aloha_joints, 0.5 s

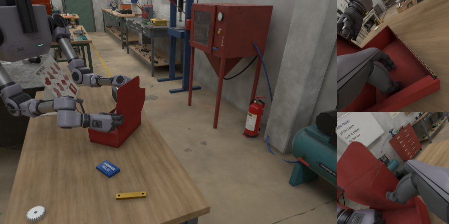R joints 23 0 84 58 -54 24, 647 -74 936, 11 96 -28, 99 -12 -3, 24, tips 15 25 124, 22 64 125, 5 64 125, -11 40 64, -27 38 58. L joints 32 -11 66 28 -92 -78, 558 68 797, 1 -1 -100, -7 100 -1, 39, tips 19 -20 123, 23 -72 125, 5 -75 125, -11 -40 64, -27 -37 59. Torso joints 456. Base. Camera 1231 -862 1447, -35 82 -45, 92 39 1
[0.561, -0.198, 1.158, 0.482, -1.600, -1.362, 0.41, 0.019, -0.020, 0.123, 0.023, -0.072, 0.125, 0.005, -0.075, 0.125, -0.011, -0.040, 0.064, -0.027, -0.037, 0.059, 0.396, -0.008, 1.460, 1.011, -0.944, 0.426, 0.25, 0.015, 0.025, 0.124, 0.022, 0.064, 0.125, 0.005, 0.064, 0.125, -0.011, 0.040, 0.064, -0.027, 0.038, 0.058, 0.456, 0.000, 0.000, 0.000]

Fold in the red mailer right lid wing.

[0.544, -0.189, 1.136, 0.511, -1.569, -1.388, 0.44, 0.015, -0.019, 0.124, 0.023, -0.075, 0.125, 0.005, -0.076, 0.125, -0.011, -0.040, 0.064, -0.027, -0.038, 0.058, 0.393, -0.030, 1.463, 0.985, -0.944, 0.431, 0.05, 0.016, 0.037, 0.122, 0.022, 0.055, 0.123, 0.005, 0.056, 0.123, -0.011, 0.041, 0.061, -0.027, 0.039, 0.055, 0.455, 0.000, 0.000, 0.000]
